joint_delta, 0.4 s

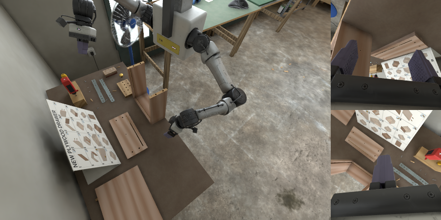R joints 130 25 -113 87 -74 53 33, 622 -58 1239, 56 31 -77, 48 -88 0, 0. L joints 37 66 -31 101 89 -81 -49, 503 405 921, 20 -39 -90, 94 32 7, 94. Torso joints 283. Base. Camera 824 602 1700, -42 -33 -85, -67 74 5

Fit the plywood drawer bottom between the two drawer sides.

R500500500499500500499501 L487424489424314738336500 B500500500
